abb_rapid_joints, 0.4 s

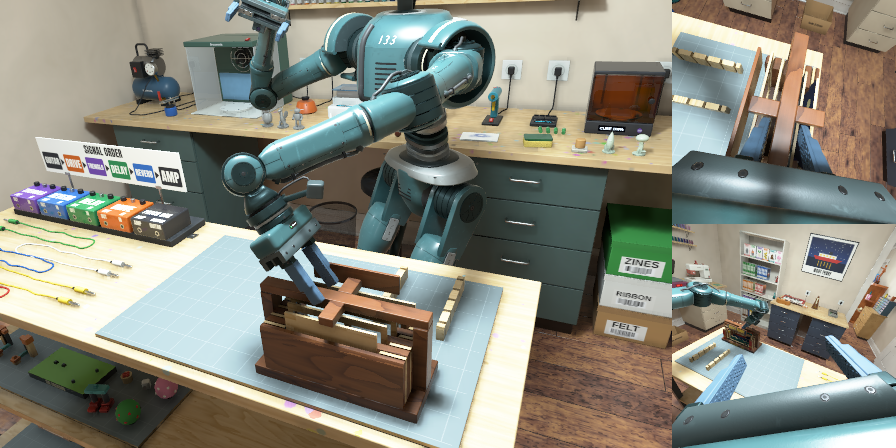R joints 55 37 -3 139 -99 83 -4, 375 -114 1302, 58 78 -23, 79 -46 41, 110. L joints 91 38 -109 48 -101 101 135, 528 482 972, -34 46 -82, 80 60 0, 41. Torso joints 433. Base. Camera 788 1057 1402, -40 -79 -46, -88 48 -6
T_ROB_R: MoveAbsJ [54.8,36.6,-3.0,138.6,-99.3,83.0,-3.9], vmax, fine, tool0;
T_ROB_R: g_MoveTo 110.0;
T_ROB_L: MoveAbsJ [91.0,38.4,-109.2,47.6,-101.2,101.4,134.7], vmax, fine, tool0;
T_ROB_L: g_MoveTo 40.5;
Set_torso [433.5];
Set_base [0.0,0.0,0.0];

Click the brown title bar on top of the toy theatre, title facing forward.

T_ROB_L: MoveAbsJ [95.5,36.6,-108.4,46.4,-101.1,106.4,133.0], vmax, fine, tool0;
T_ROB_L: g_MoveTo 68.9;
Set_base [-0.1,-0.1,0.0];
